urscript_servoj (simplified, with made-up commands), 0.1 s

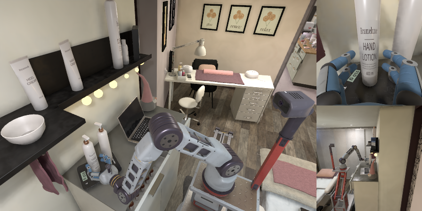R joints 47 44 116 55 -78 74, 408 -606 1231, -18 -98 0, -98 18 0, 64, tips 19 -40 147, 18 40 147, -18 40 147, -18 -40 147. Torso joints 617. Base. Camera 749 -60 1989, -73 -38 -57, -46 89 1
servoj([0.8243, 0.7759, 2.0245, 0.9547, -1.3666, 1.2923])
rq_move(125)
set_thumb([0.019, -0.040, 0.147])
set_index([0.018, 0.040, 0.147])
set_middle([-0.018, 0.040, 0.147])
set_ring([-0.018, -0.040, 0.147])
set_torso([0.617])
set_base([0.000, 0.000, 0.0000])

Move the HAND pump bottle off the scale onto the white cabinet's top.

servoj([0.8552, 0.7878, 1.9899, 0.9263, -1.3441, 1.2799])
set_index([0.018, 0.041, 0.146])
set_middle([-0.018, 0.041, 0.146])
set_ring([-0.018, -0.040, 0.146])
set_base([0.000, 0.000, 0.0001])
